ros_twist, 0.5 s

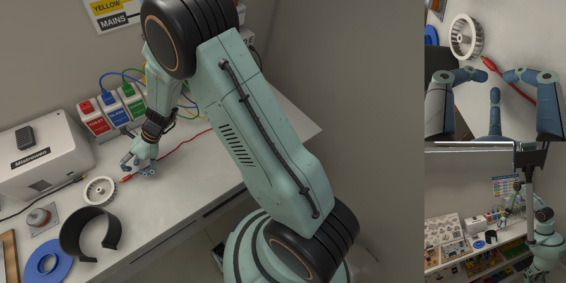R 426 246 35, -5 62 -79, 5 -78 -62, 27, tips 0 -22 133, 19 11 133, -18 11 133. Base. Head -32 58. Camera 29 174 695, 45 -28 -85, -53 -85 0

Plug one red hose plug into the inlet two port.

twist: {linear: {x: -0.004, y: 0.035, z: -0.008}, angular: {x: 0.00, y: 0.00, z: 0.03}}
gripper: {position: 0.027}
thumb: {thumb_x: 0.000, thumb_y: 0.000, thumb_z: 0.000}
index: {index_x: 0.000, index_y: 0.000, index_z: 0.000}
middle: {middle_x: 0.000, middle_y: 0.000, middle_z: 0.000}
cmd_vel: {linear: {x: 0.000, y: 0.000}, angular: {z: 0.000}}
head: {pan: 0.00, tilt: 0.00}
